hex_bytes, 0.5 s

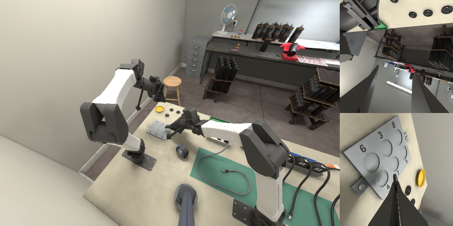R -9 586 419, -60 59 54, -45 -80 39, 3. L -42 416 494, 80 54 24, -36 13 92, 55. Camera 1445, 0 74 68, 100 0 0

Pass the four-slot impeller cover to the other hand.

7FA78986781E7FD807FFF8008008007FD8027F9450
